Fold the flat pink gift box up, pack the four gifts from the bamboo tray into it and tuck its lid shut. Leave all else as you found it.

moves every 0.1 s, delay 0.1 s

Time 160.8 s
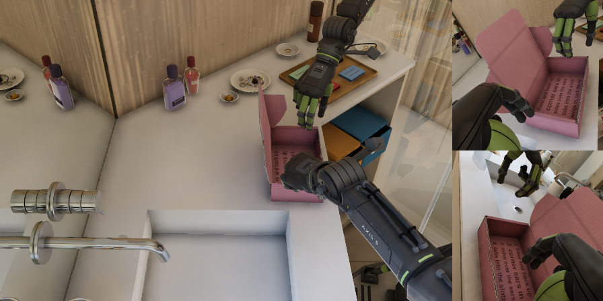C543 R558684486499599483440486421059t515510624i524584625m507584625r490540566l478539559e617608566 L548682428521594528561510421045t515483625i523423625m506423625r490460566l478461559e586637327

Re507522506
Re507522505
Re505521504
Re505522503 Le499499501
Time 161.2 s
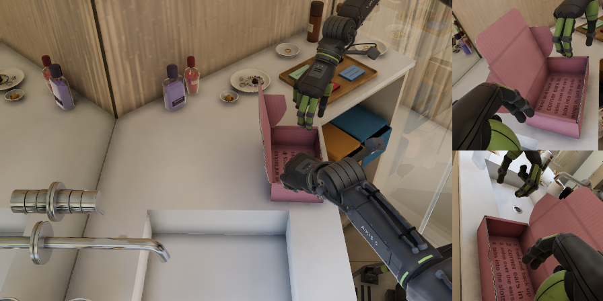C543 R559685486499599484440486421059t515510624i524584625m507584625r490540566l478539559e620618568 L548683428521594528561510421045t515483625i523423625m506423625r490460566l478461559e586638327

R500498500e505517502 L500498500
Re505521501
Re506522501
Re505520500
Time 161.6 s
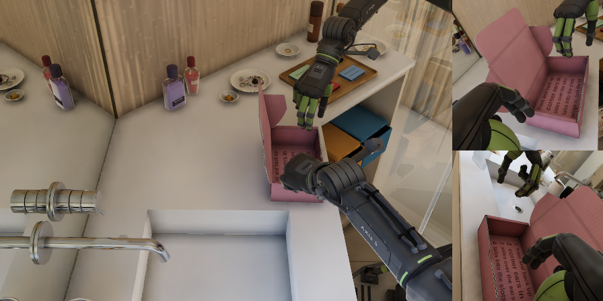C543 R558684486498599483440486421059t515510624i524584625m507584625r490540566l478539559e622627569 L548682428521594528561510421045t515483625i523423625m506423625r490460566l478461559e586637327

Re504519499
Re504521498
Re504521497
R502500500e504521496
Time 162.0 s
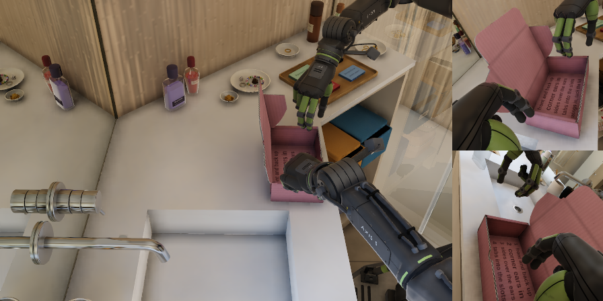C543 R558684486498599483440486421059t515510624i524584625m507584625r490540566l478539559e625635568 L548682428521594528561510421045t515483625i523423625m506423625r490460566l478461559e586637327

Re504522495
Re503522494
R501499499500500500500e503521494
Re503522493
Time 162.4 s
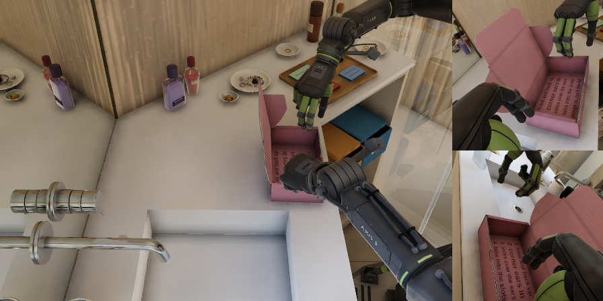C543 R558684486498599483440486421059t515510624i524584625m507584625r490540566l478539559e627645566 L548682428521594528561510421045t515483625i523423625m506423625r490460566l478461559e586637327

Re503523491
Re503524490
Re503525488
Re502526486
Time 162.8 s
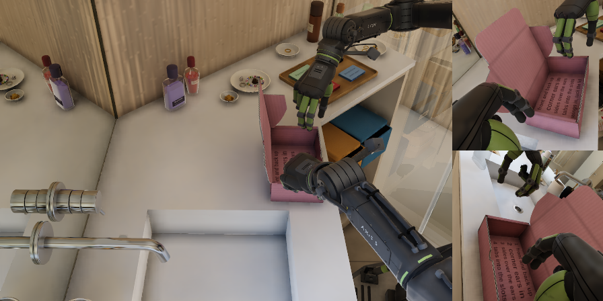C543 R558684486498599483440486421059t515510624i524584625m507584625r490540566l478539559e628655562 L548682428521594528561510421045t515483625i523423625m506423625r490460566l478461559e586637327

R500500496502501499500t500499500i500501500m500501500e497526483 L500499498501498500500
R494504484506502499500e483533469 L499499491503495498500
R488506472510503499500e472545447 L497498485505492496500
R486510470510504499500t500499500i500501500m500501500e474546437 L495499482506489495500
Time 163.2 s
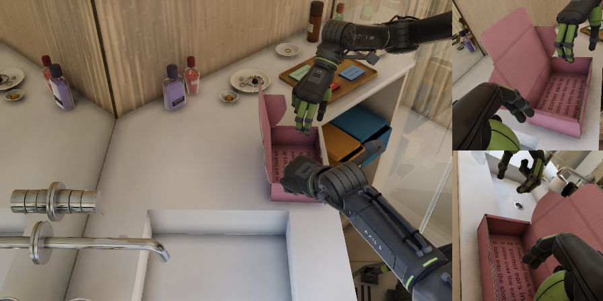C543 R555686480499600491438492422061t515509624i524585625m507585625r490540566l478539559e622671547 L547682425521592533567511426045t515483625i523423625m506423625r490460566l478461559e589636324

R488520476508503499500i500501500e486535447 L492499482507487495500
R491529483506502500500t500498500i500502500m500502500e498524462 L489499485508485495500
R495533492i500501500e507515480 L486499489508485494500
R497534497i500501500 L484500493507485493500
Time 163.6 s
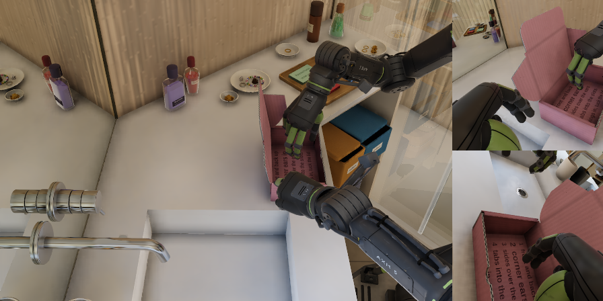C543 R550698473500600500435500424064t514508624i524586625m507586625r490540566l478539559e621683530 L542682418520585548582512444045t515483625i523423625m506423625r490460566l478461559e595634320

R497533499 L481501497506484493500
R497526499500500500500 L478502500506484494500
R499513499 L475502503506484494500
L472503507506484494500
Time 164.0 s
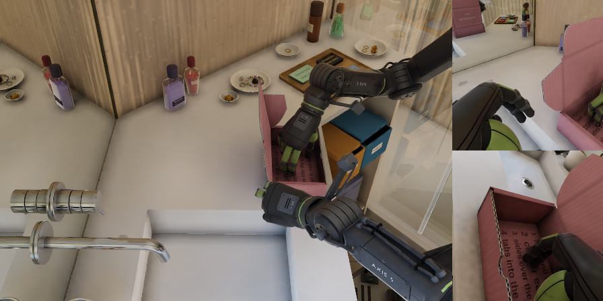C543 R549708472500600500435499424064t514507624i524586625m507585625r490540566l478539559e624685528 L532683418516578561594507466045t515483625i523423625m506423625r490460566l478461559e593637321

Rt501500500i500501500 L468503512506484494500
L465504516505485495500
Rm499502501 L467504518503487496500
L474502516502490497500
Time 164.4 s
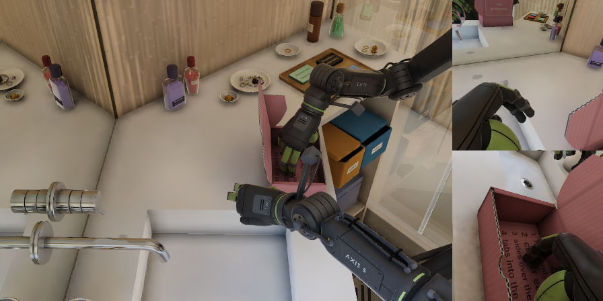C543 R549708472499600500435499424064t515507624i524586625m507586625r490540566l478539559e624685528 L517685425508572569599501487045t515483625i523423625m506423625r490460566l478461559e585644330

R502502501i500501500m499502501 L487500509501494498500
L498499502500498500500
Rt500499501m500503501
hold
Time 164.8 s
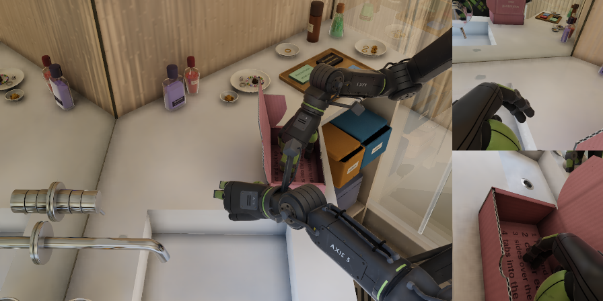C543 R549708472499600500435499424064t515508624i524587625m506586625r490540566l478539559e624685528 L513685427505571570600500493045t515483625i523423625m506423625r490460566l478461560e583647332

hold
Rt501498500i500499500
L501499503
Rt500499500m500501500
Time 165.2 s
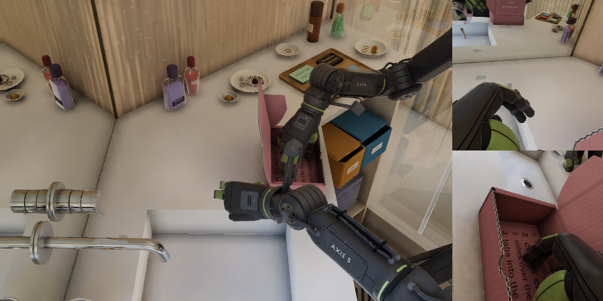C543 R549708472499600500435499424064t515508625i524587625m506586625r490540566l478539559e623685528 L513685427505572570600500492045t515483625i523423625m506423625r490460566l478461560e583647333

Rt500504500i500496500m500497500r500500498l501500499
Rt500505500r500500497l501500497
Rt500504500i500498500m500498500
Rt500502500i500501500m500499500r500500497
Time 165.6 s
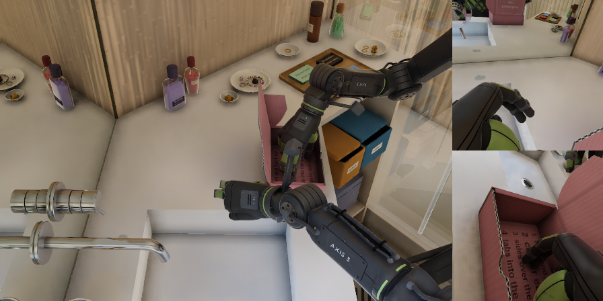C543 R549708472499600500435500424061t515509625i524583625m506586625r490540563l479539557e623685528 L513685427505572570600500492045t515483625i523423625m506423625r490460566l478461560e583647333

R502505502i500502500r500501498l500501498
R502507502
R502509502t500501500r500501500l500500501
R502510502t500500499i500501500m500501500r500500501
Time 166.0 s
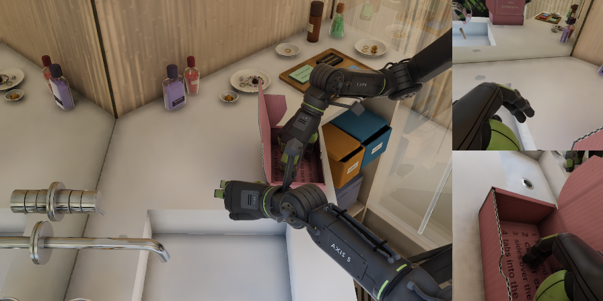C543 R549708472499600500435500424062t515508625i524585625m506585625r490541562l479540556e623685528 L513685427505572570600500492045t515483625i523423625m506423625r490460566l478461560e583647333

R502510502r500500502
hold
Ri500502500l500500501
Rt500500501r499500501
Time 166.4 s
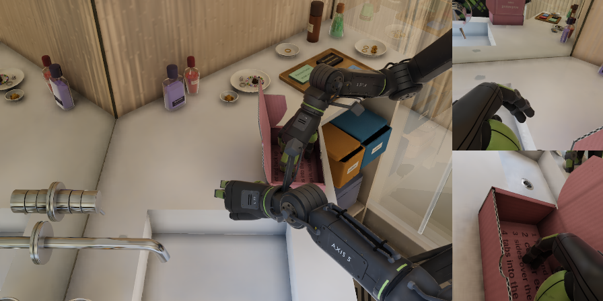C543 R549708472499600499435499424062t515508623i524584625m506585625r491541563l479540557e624685528 L513685427505572570600500492045t515483625i523423625m506423625r490460566l478461560e583647333

L500499502
R502511502 L500498511500501500500
Rr500500501 L501498523501501500500
L509497524501501500500
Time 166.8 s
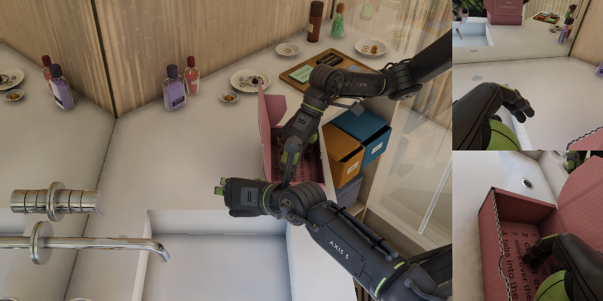C543 R549708472499600500435499424062t515507624i524584625m506585625r490541564l478540558e623685528 L514685432506571570600500491045t515483625i523423625m506423625r490460566l478461559e581648336

L518497518
L526497511
L531499508
L530500513
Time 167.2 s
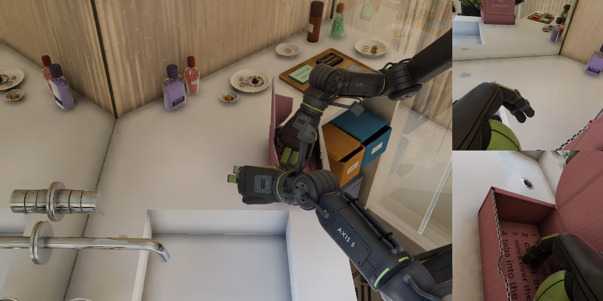C543 R548708471499600500435499424062t515507624i524584625m506585625r490541565l478540558e623685528 L524684437506571570600500491044t514482625i523423625m506423625r490460566l478461560e583652335

L525500521t501502500
L515499529t502504500e491510516
L502497534t503505500e484510524
L490496531t504505500
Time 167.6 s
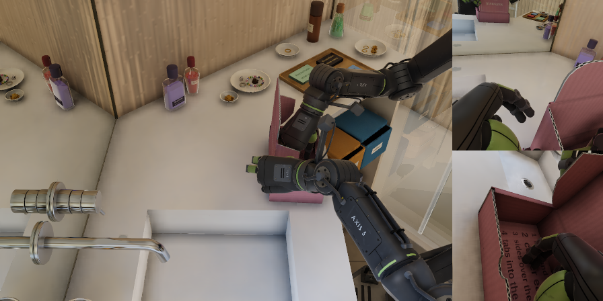C543 R548708472499600500435499424062t515507624i524584625m506585625r490541565l478540558e623685528 L530683448506571571600500491045t513483624i523423625m506423625r490460566l478461560e581656341

L481497525t504503500
L478499517
L480500511500500500500t504500500
L495500503t503498500
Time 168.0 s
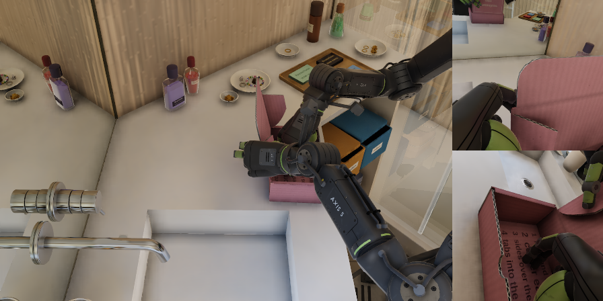C543 R548708472499600500435500424062t515507624i524584625m506585625r490541565l478540558e623685528 L522683455507571570600500490050t515488624i523423625m506423625r490460566l478461560e575657350

L513499495t503496500
L522499485
L521500478t500496500
L514500474
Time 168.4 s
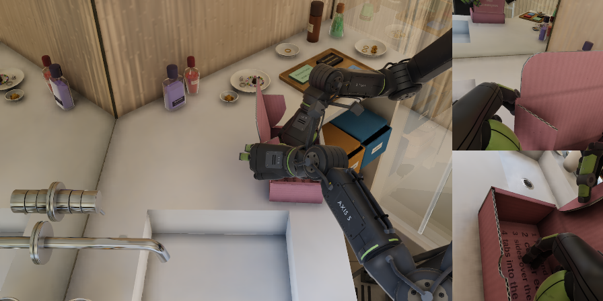C543 R549708472499600500435500424062t516508624i524584625m506585625r490541565l478540558e623685528 L529683449506571570600500491047t518484624i523423625m506423625r490460566l478461560e580657343

L506500473t498498500e514486475
L501500482t498500500
L500500493
hold
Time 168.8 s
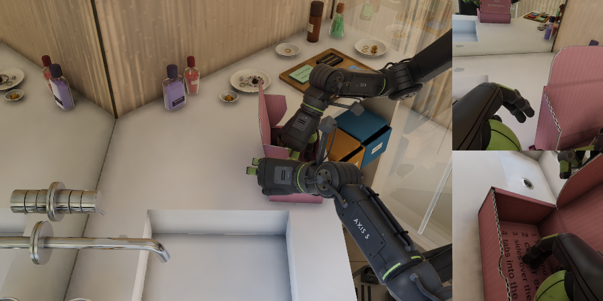C543 R548708472499600500435499424062t515507624i524584625m506585625r490541565l478540558e623685528 L531683441507570571600500491045t516483624i523423625m506423625r490460566l478461560e584653336

L500500502
hold
hold
L499500501
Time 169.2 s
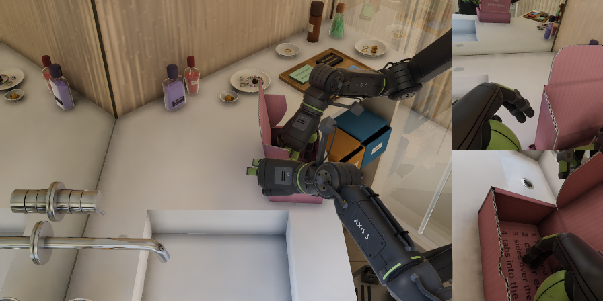C543 R548708472499600500435499424062t515507624i524584625m506585625r490541565l478540558e623685528 L531683441507571571600500490045t516483624i523423625m506423625r490460566l478461560e584653336

hold
L499500501
hold
hold
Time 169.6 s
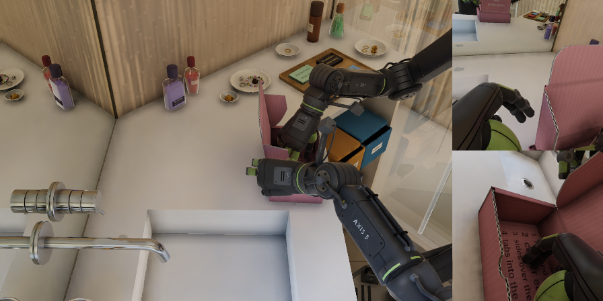C543 R548708472499600500435499424062t515507624i524584625m506585625r490541565l478540558e623685528 L530683441507571571600500490045t516483624i523423625m506423625r490460566l478461560e584653336

R504497502l500500501 L505499490498505504500
R505482501 L509499480497510508500t499499500
R505465499500500501500t500499500i500502500m500501500r500500501 L512498475496513510500t499500500m500501500
R507458500500498501500t500497500i500503500m500503500 L514498475496513510500
